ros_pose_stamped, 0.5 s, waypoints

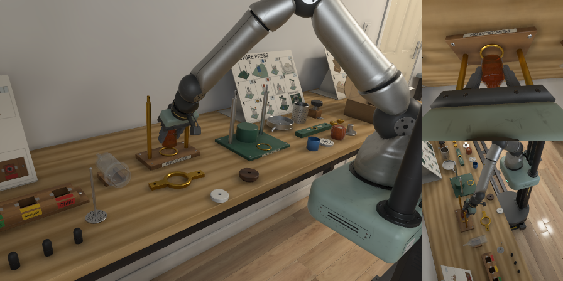R 563 344 924, 53 0 -85, 1 100 0, 48. Camera -243 859 1353, 69 -59 -42, -63 -77 6
pose: {position: {x: 0.5632, y: 0.3437, z: 0.9242}, orientation: {x: 0.004, y: 0.961, z: -0.001, w: 0.275}}
gripper: {position: 0.0484}

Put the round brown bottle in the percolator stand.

pose: {position: {x: 0.5659, y: 0.3449, z: 0.9159}, orientation: {x: 0.004, y: 0.961, z: 0.000, w: 0.277}}
gripper: {position: 0.0384}
